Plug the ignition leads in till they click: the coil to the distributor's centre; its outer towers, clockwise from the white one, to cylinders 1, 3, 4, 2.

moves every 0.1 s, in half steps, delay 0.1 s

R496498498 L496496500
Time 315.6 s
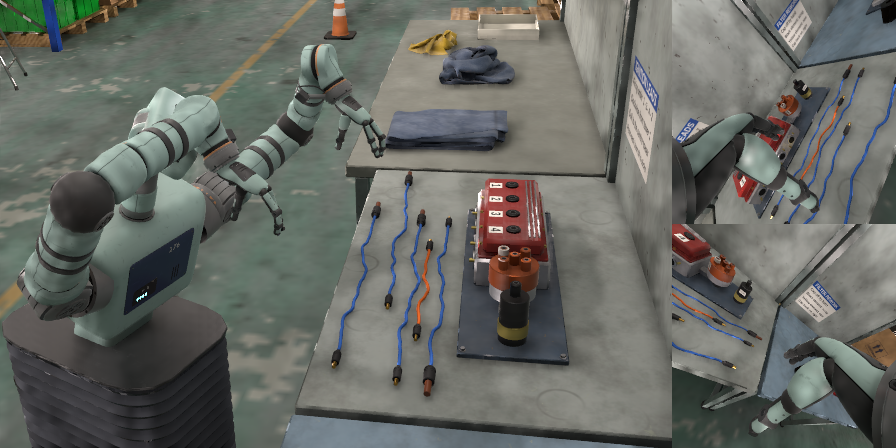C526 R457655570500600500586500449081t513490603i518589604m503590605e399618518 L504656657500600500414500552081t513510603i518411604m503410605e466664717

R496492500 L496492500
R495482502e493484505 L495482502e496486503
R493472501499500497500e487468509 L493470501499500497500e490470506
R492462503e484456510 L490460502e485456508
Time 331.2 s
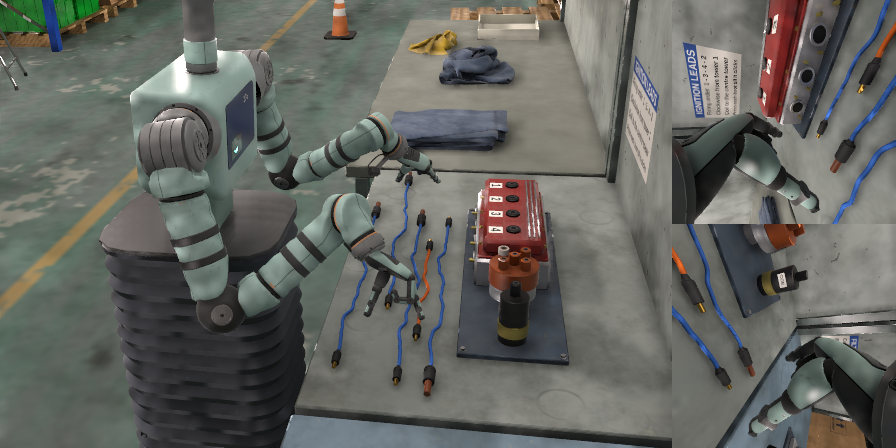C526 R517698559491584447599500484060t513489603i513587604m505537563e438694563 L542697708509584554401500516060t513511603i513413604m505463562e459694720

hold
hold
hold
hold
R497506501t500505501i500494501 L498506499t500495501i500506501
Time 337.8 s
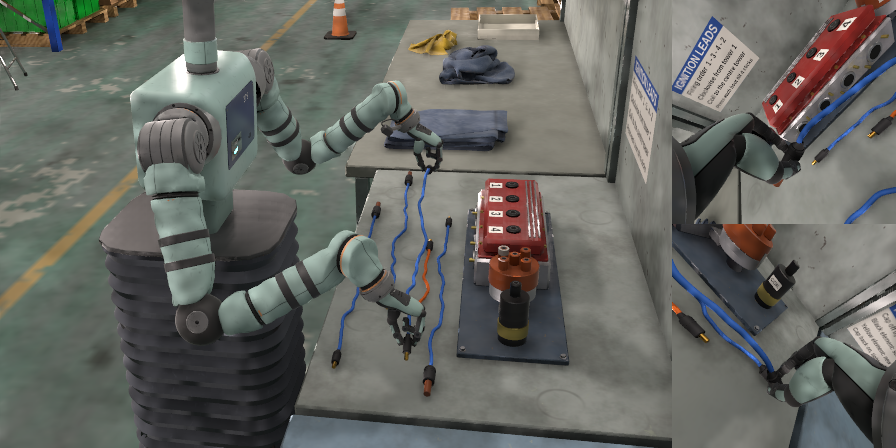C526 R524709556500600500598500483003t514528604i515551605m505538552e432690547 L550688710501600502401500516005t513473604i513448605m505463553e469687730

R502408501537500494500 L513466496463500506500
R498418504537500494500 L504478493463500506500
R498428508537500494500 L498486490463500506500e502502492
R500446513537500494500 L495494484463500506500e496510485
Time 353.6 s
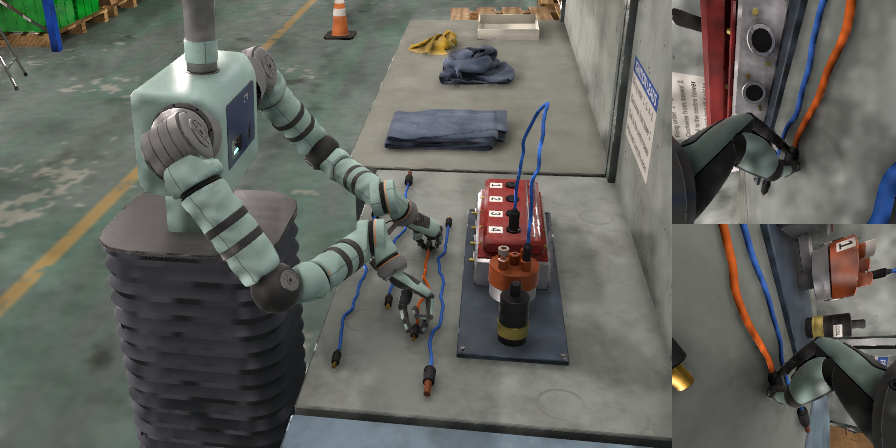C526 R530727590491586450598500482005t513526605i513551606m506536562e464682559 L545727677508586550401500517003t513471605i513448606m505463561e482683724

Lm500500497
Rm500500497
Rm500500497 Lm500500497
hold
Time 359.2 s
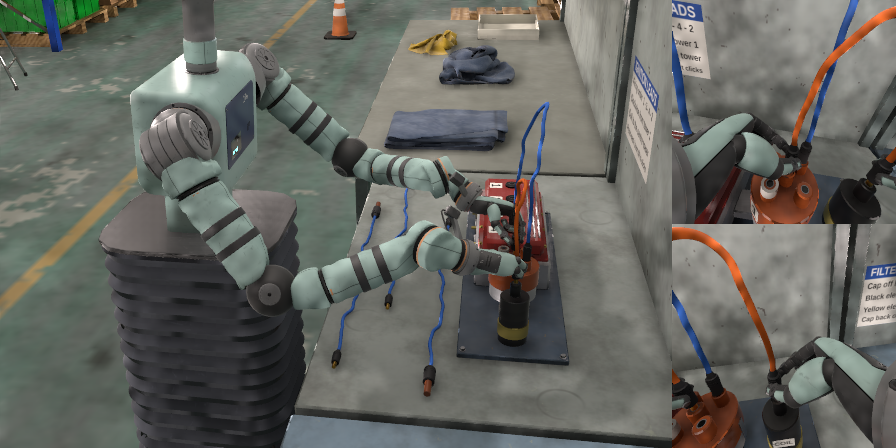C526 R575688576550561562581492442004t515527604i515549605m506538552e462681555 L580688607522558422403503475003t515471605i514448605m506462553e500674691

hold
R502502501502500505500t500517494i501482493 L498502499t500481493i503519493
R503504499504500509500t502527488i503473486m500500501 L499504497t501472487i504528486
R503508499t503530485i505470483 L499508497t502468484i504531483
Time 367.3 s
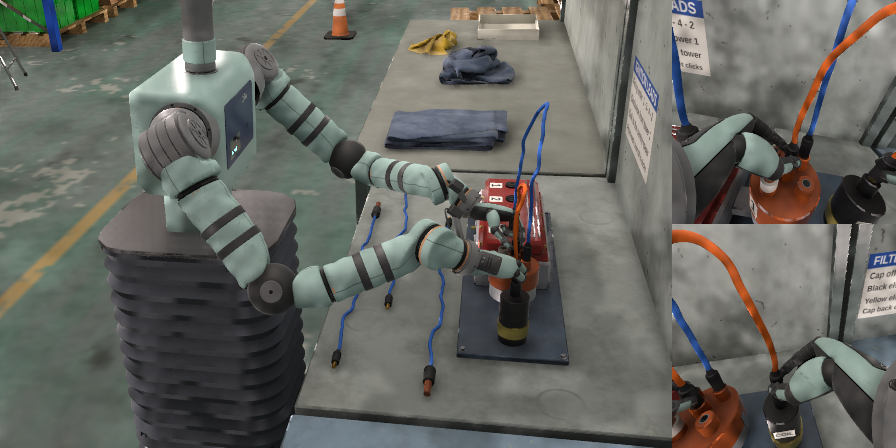C526 R574689576546562564581500442003t513529604i513552606m506537559e464680554 L580691607523558422403504474002t516469604i514449605m506462553e499675690

hold
Rm500500497
hold
R502500501499500506500t503525488i505473487m500500498
R505504503494500513500t506537477i509462475m500500498
R507508504494500513500t507540473i510460471m500500498
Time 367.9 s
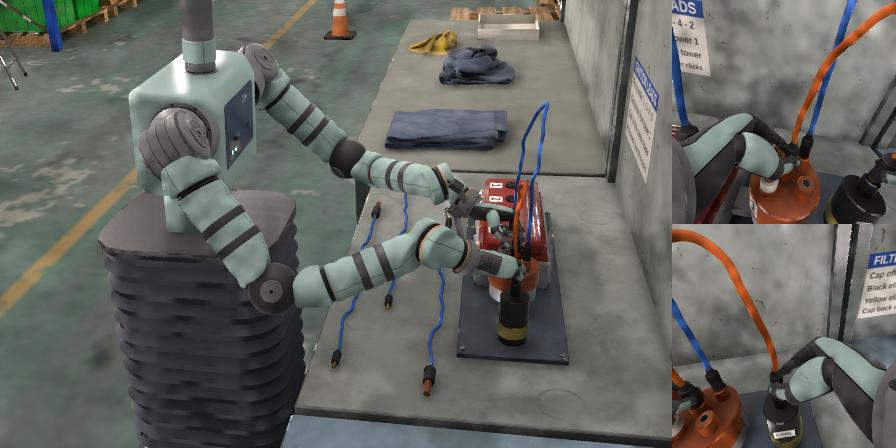C526 R574689577545563564581501442002t513529604i513552606m506537556e464680554 L580691607523558422403504474002t516469604i514449605m506462553e499675690

R505512503i509459471m500500498
R504516502
R501518503t505538475
R501520503t504536476i510457470
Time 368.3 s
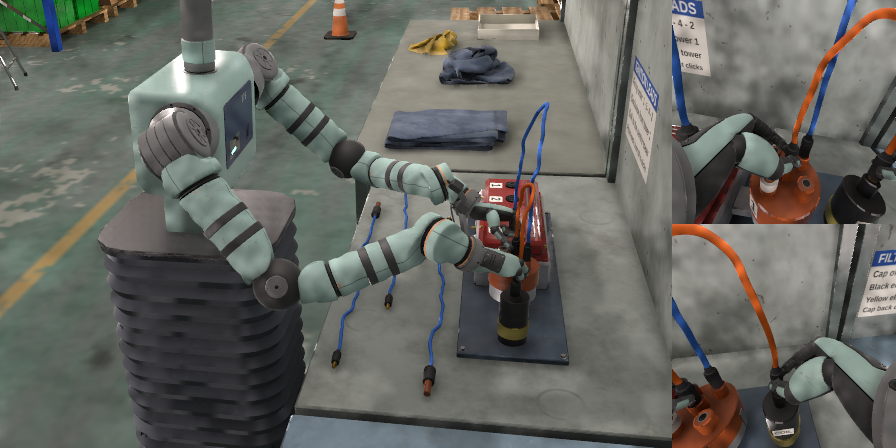C526 R575689577542566562581503442000t515532603i513553606m506537554e466678554 L580691607523558422403504474002t516469604i514448605m506462553e499674690

R504524502t504537475i509457470
R504526502
R504528502
hold
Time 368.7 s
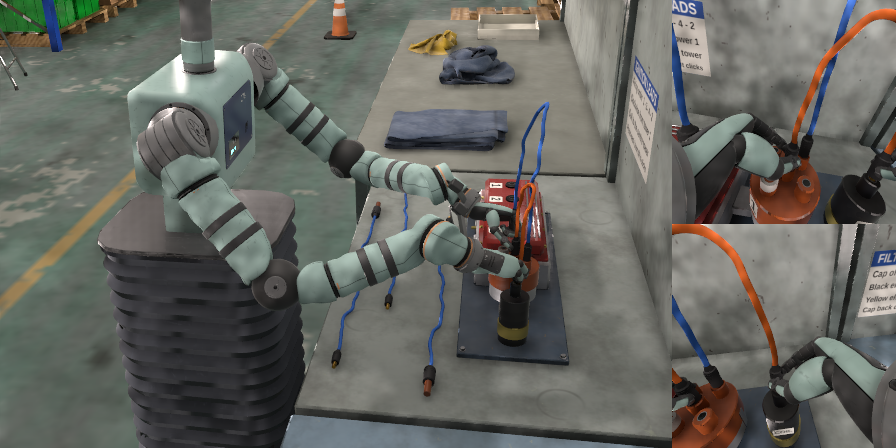C526 R575690577543566562581502442000t517533603i514553606m506537553e466678554 L580691607523558422404504474001t516469604i513448605m506462553e499674690

hold
hold
R503526504
R501528503
R498528504
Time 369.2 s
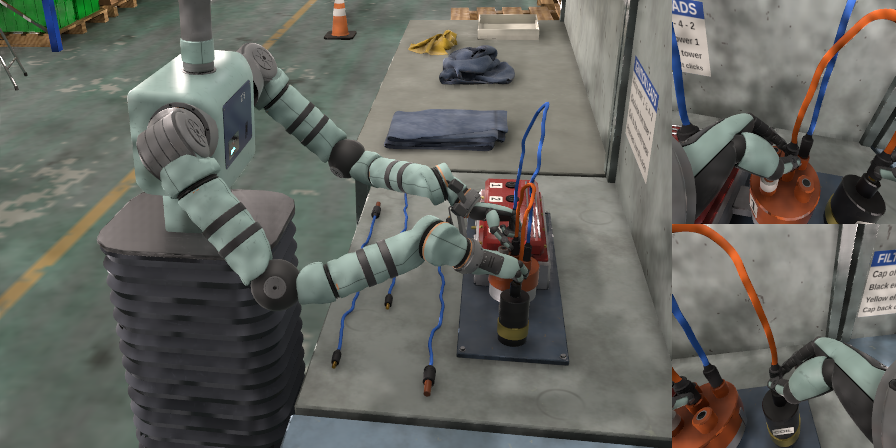C526 R575690577543566562581502442000t518533603i514554606m506537553e466679554 L580691607523558422404504474001t516469604i513448605m506462553e499674690

hold
R501526503
hold
hold
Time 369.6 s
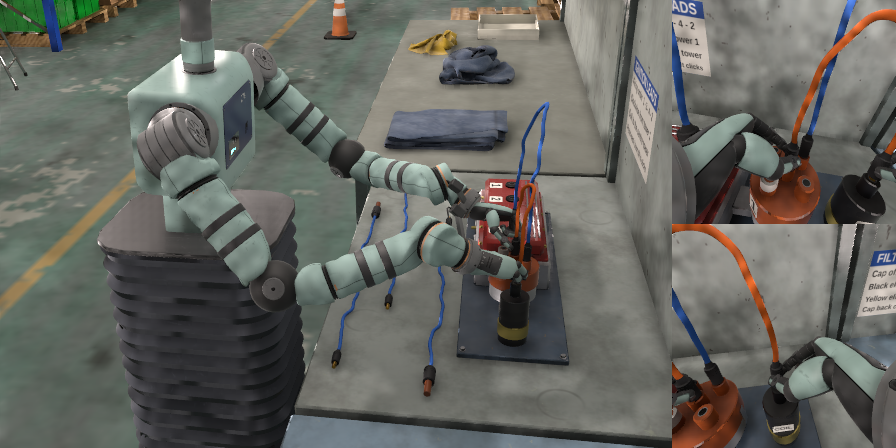C526 R574690577543566562581502442000t519536602i514557606m506537553e465679555 L580691607523558422404504474001t516469604i513448605m506462553e499674690

R501526503499506506500
R498526504499512506500
R497526505502516505500
R497526505502516505500t500531477
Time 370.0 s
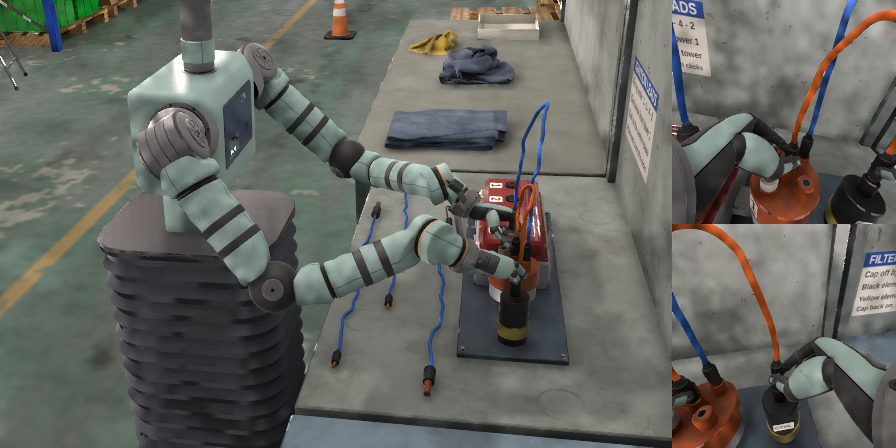C526 R574691577547566559578501437000t519538602i514558606m506537553e465680556 L580691607523558422403504474001t516469604i513448605m506462553e499674690

R497526505499516506500
R500526504501514507500
R502524501502510505500t500528480i509450469
hold
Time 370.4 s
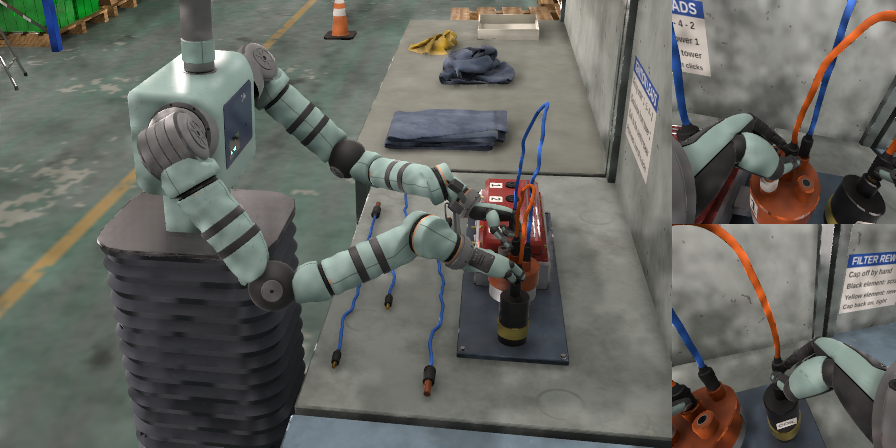C526 R573691578553566554571501429000t520541600i514561606m506537553e463683561 L580691607523558422403504474001t516469604i513448605m506462553e499674690

hold
R501524498501494507500
R500524500501488507500
R498526499504486506500
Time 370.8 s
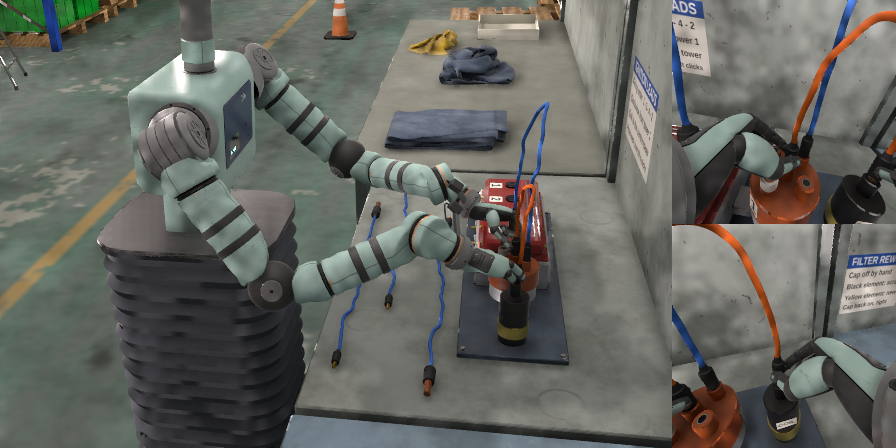C526 R573691578552566554572501431000t520541600i514561606m506537553e463683561 L580691607523558422403504474001t516469604i513448605m506462553e499674690

R497526501504484506500e498492472
R500524500501484507500
R500524500501484507500
hold
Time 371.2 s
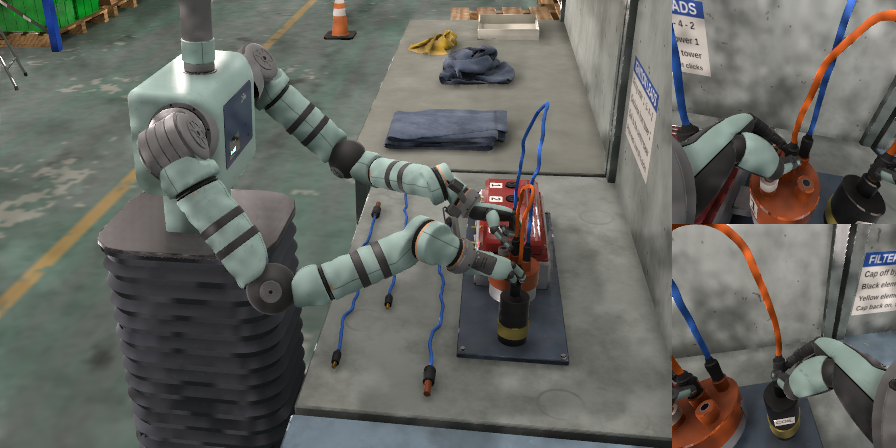C526 R573691578545566560579501439000t521543599i513563606m506537553e463681556 L580691607523558422403504474001t516469604i513448605m506462553e499675690

hold
hold
R500512500501500503500 L500506500502500501500
R500502500t498519487i506456481 L499498502500500500500
R500502500501500503500t499507496i501484497 L500498500
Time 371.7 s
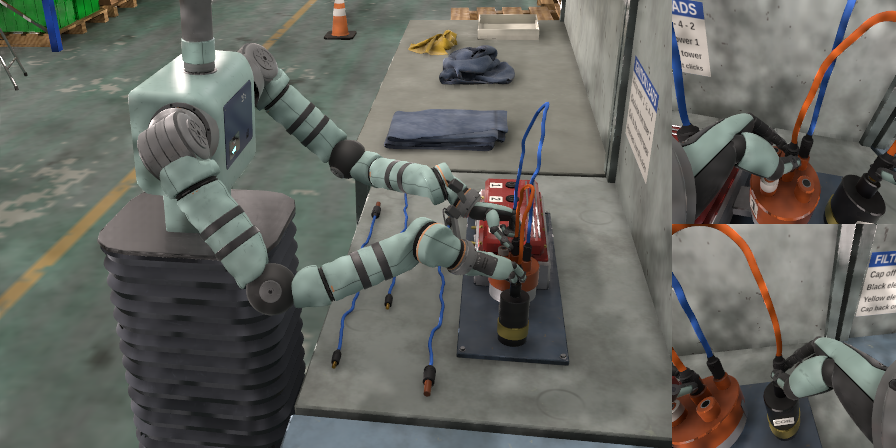C526 R573691578544566561581500441000t521543599i513563606m506537553e463681554 L580691607523558422403504474002t516469604i513448605m506462553e499675690

Rt500500499i500501500 L499498502
Ri500504500
Rt500500499i500504500
Rt500499500i501503500
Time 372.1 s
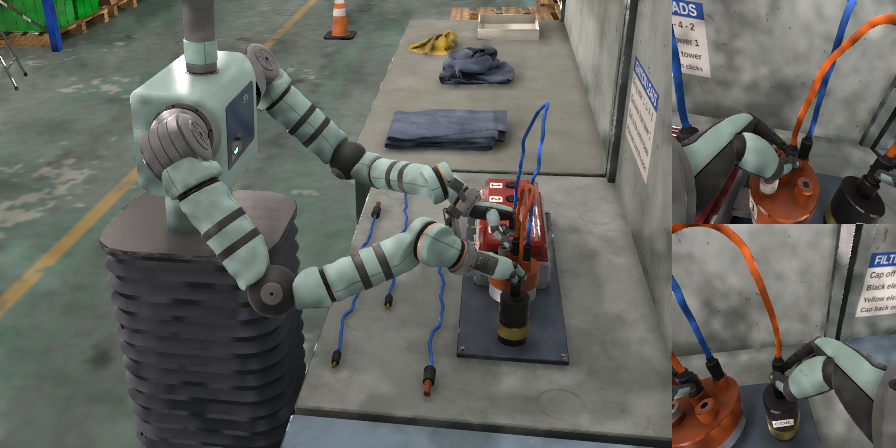C526 R573691578544566561581500441000t521540600i513564606m506537553e463681554 L580690607523558422403504474002t515470604i513448605m506462553e499675690

Rt500497500i501504499
Ri500502500
Rt499498500i499500500
R504496497502500496500t499497501i500497500m500500501
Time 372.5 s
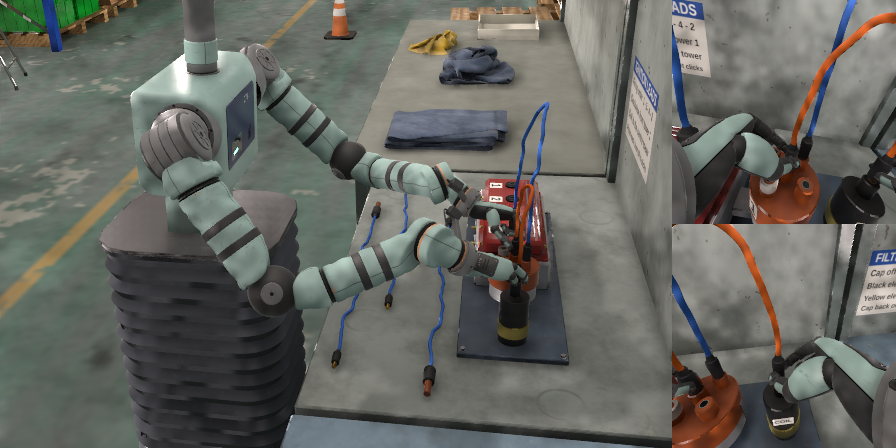C526 R573692578543566561581501441003t521538600i513568606m506537553e463681554 L580690607523558422403504474002t515470604i513448605m506462553e499675691

R508492493505500494500t496488504i500494500m500499505
R508480493507498495500t495487504i500494500
R506472496504498496500t495488503
R503480499t496493501i500497499m500500503
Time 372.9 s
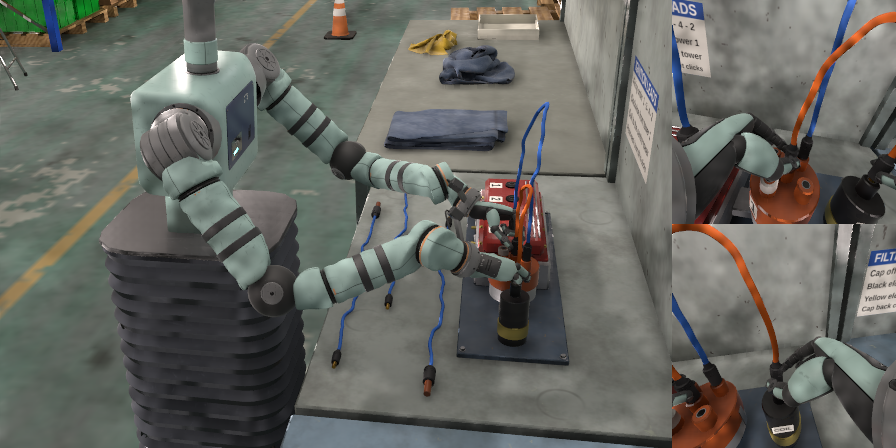C526 R574690577545563563581501442009t518529603i513563606m506536557e464680553 L580690607523558422404504474002t515470604i513448605m506462553e499675691

R499492502501500498500t497496501m499500503
Rt498497500i500498499m499500503
R497498501i500499500
Rt499498500m500500502 Lt504469483i507531483
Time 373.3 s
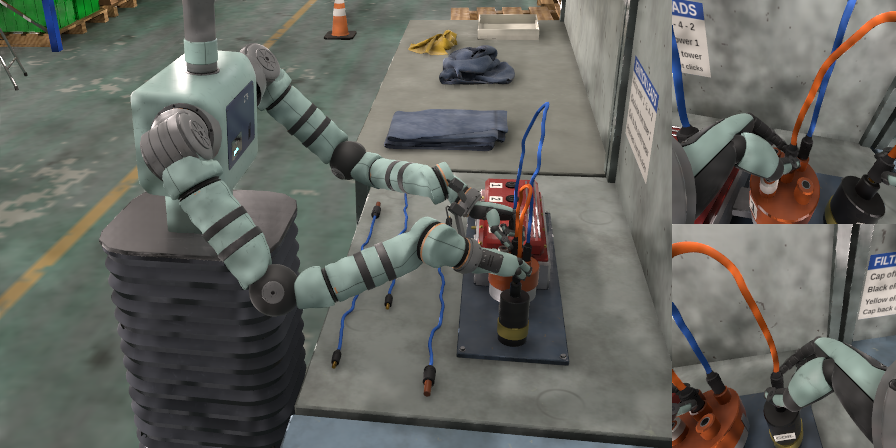C526 R575688576546562564581500442014t514521604i513560605m505536560e464679553 L580690607523558422403504474002t515470604i513448605m506462553e499675691

hold
R499498502t499502500i500498500
Rt499504500i500495500
hold
Rt500503500i500495500
Rt500503500i500495500
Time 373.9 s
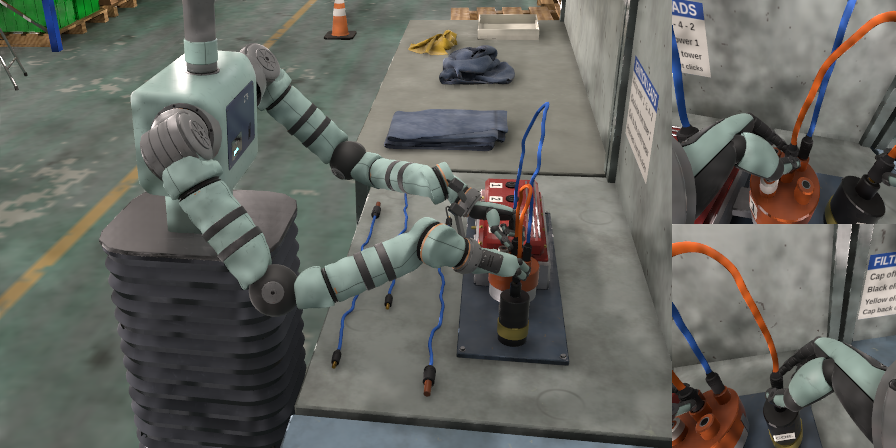C526 R575688576546562564581500442011t513523604i513556605m505536562e464679553 L580691607523558422403504474002t515470604i513448605m506462553e499675691

Ri500495500
Rt500503501i499500500
Rt500503501i500501500
Rt500504500
